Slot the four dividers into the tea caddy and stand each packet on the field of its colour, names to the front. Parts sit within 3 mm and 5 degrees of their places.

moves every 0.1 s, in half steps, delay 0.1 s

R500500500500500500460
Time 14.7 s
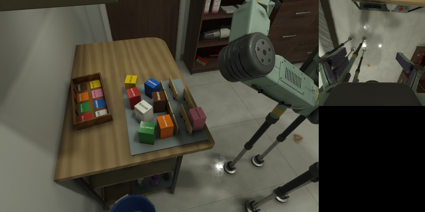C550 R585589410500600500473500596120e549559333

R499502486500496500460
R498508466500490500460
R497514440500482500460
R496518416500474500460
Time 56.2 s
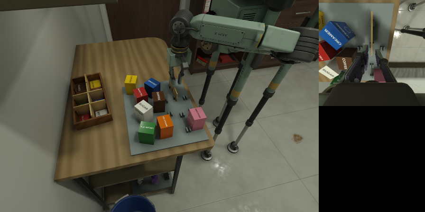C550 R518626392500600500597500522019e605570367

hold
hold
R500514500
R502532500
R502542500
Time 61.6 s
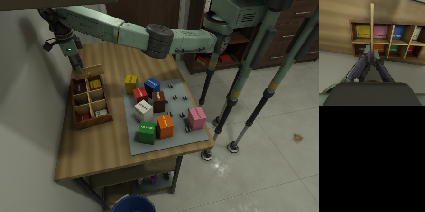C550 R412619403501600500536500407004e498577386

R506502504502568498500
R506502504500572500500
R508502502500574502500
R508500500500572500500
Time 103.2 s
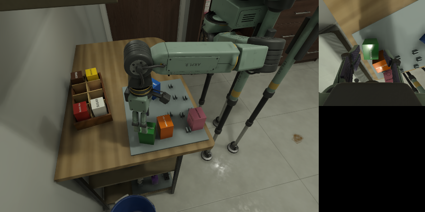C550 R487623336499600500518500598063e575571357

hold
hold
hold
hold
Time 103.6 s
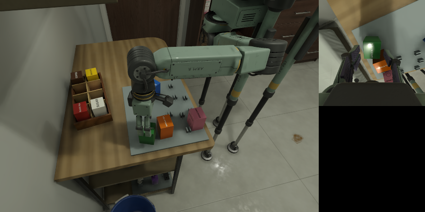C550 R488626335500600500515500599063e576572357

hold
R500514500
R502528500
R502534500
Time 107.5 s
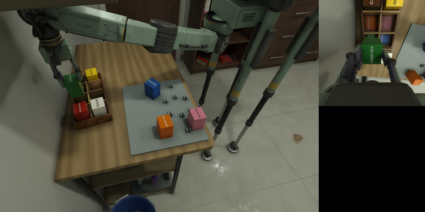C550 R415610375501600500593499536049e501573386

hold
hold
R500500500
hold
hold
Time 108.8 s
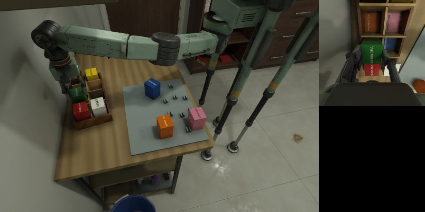C550 R414630375500600501593500536049e504581378

R500520500
R500506500
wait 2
R500500500500500500504
hold
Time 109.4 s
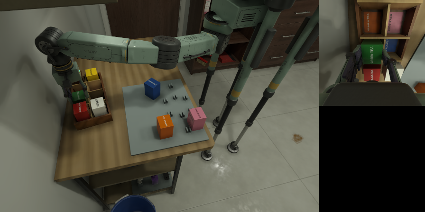C550 R415633375500600501593500536049e504582378

hold
hold
R500490500
R500470500
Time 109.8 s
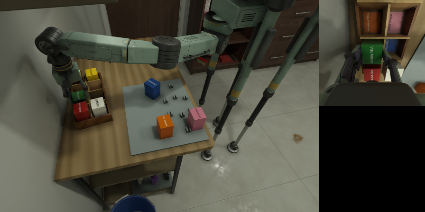C550 R415633375500600501593500536053e504582378

R512452499
R536444494500502500500
R538454492e535486476
R520476495e515510485
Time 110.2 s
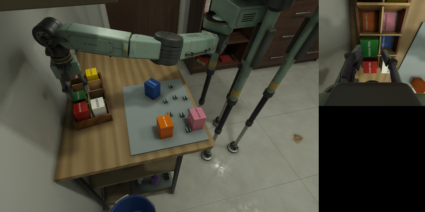C550 R419622374500600500593500536053e509577375

Re498524494
R512502499500500498509
R550498490500502500500
R587496482
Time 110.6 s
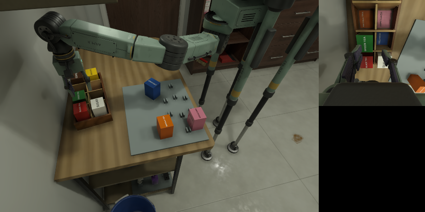C550 R421621374500600501594500535054e510580374

R601498479500502500500
R601500481500504498500
R599502480
R601502481502502498500
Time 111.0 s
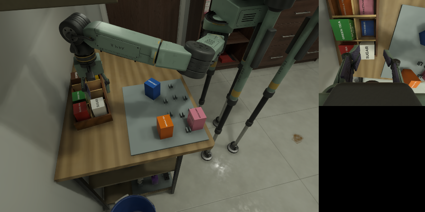C550 R445620369499600500594501533062e535579359

R601502481502504498500
R601502481
R603502481500502498500e605488489
R603502481500504498500e606482497
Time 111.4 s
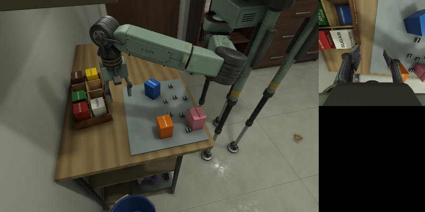C550 R464621365499600500595501531062e552580355

R603502481502504498500e602488503
R601502481e600502505
R599502480502502498500e596512508
R603502481500504498500
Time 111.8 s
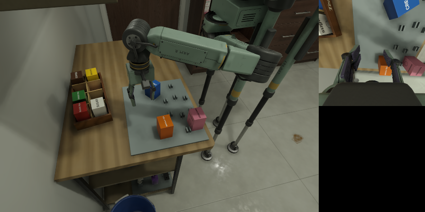C550 R489621361499600500596501529062e580579356

R601502481e601490529
R599502480502502498500e600480539
R601502481502502498500e594500538
R601502481500504498500e588520536
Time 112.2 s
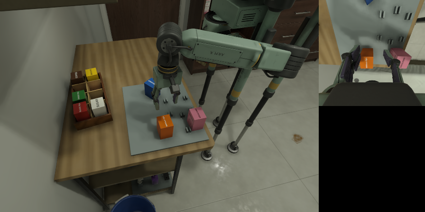C550 R508621357499600500596501527062e597577361

R597504482e579540532
R593506482e573542533
R573510485500502498500e557536529
R550512490e537536518
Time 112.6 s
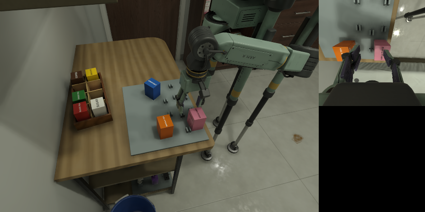C550 R532622353500600500597500526062e619586371

R524516495e516530505
R508516496e504514500
R500510500
R498504500500500500500
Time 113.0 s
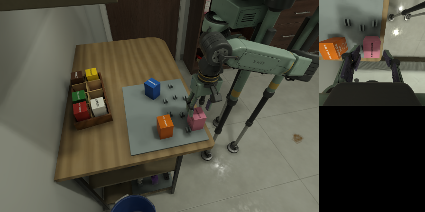C550 R537625352500600500597500525062e621590371

R498500500
hold
hold
R500514500
R500528498
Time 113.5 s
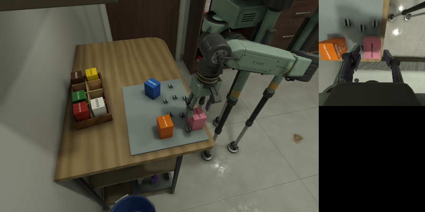C550 R537626352500600500597500525062e621591371

R500532498
R500528500e500530496
R500518500e496530494
hold
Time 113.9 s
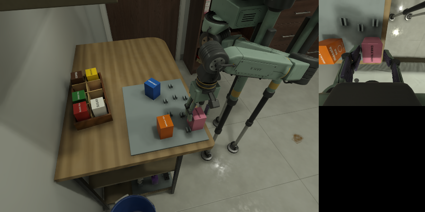C550 R537632351500600500597500525062e621597371

hold
R500498500500500500485
hold
hold
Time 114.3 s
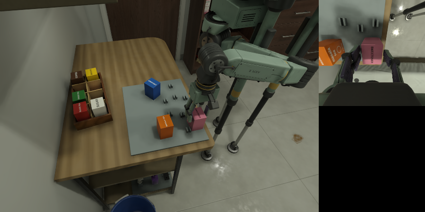C550 R537633351500600500597500525059e621597371

hold
hold
hold
R500478502e500472504
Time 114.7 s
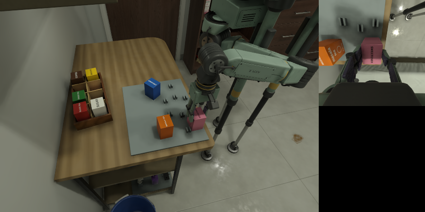C550 R537633351500600500597500525049e621597371

R496454504500504500500e498448506
R471440513500524500500e482422501
R443442523500546500500e458402496
R418458534500564500500e437420481
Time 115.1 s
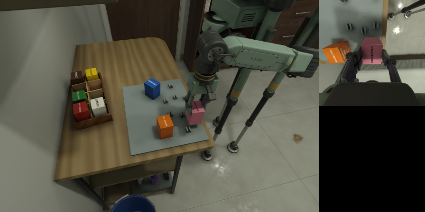C550 R532623353500600500599500512049e619586371

R406476540502572500500e418466460
R400486541502578500500e410492452
R402490540500576502500e404506454
R402490542500576502500e400506459
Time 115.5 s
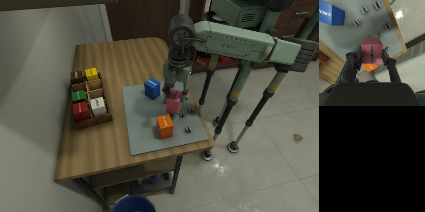C550 R512617362501600500591499458049e602575364

R400490541500576502500e393508465
R402490542500574502500
R402490542500576500500
R402488542500576500500
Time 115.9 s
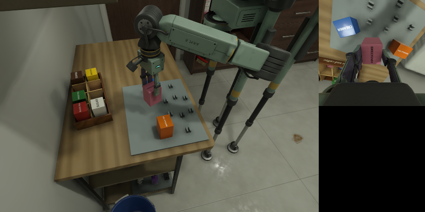C550 R487614372501600500546500411049e572577355

R400490543500576502500e398478507
R402490542500576502500e403474516
R402488542500576502500
R400488541500578502500
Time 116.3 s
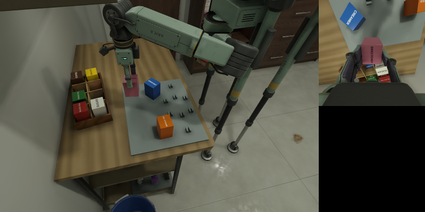C550 R468612380501600500497500400049e555574357

R400490539500576502500
R402490540500576502500
R402490542500576502500
R404490540500574502500
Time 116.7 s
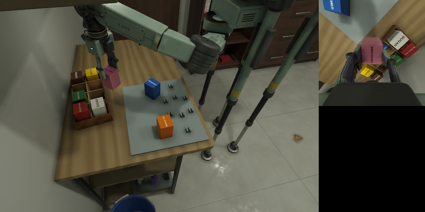C550 R443610391501600500436501423049e525575365

R406492538500574502500
R423498530498562502500
R443504523498546502500
R467512513500526504500
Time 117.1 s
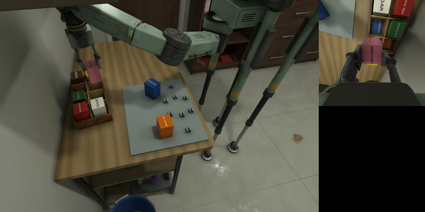C550 R426609398501600500408501461049e508576377

R490516500
R500510496
hold
hold
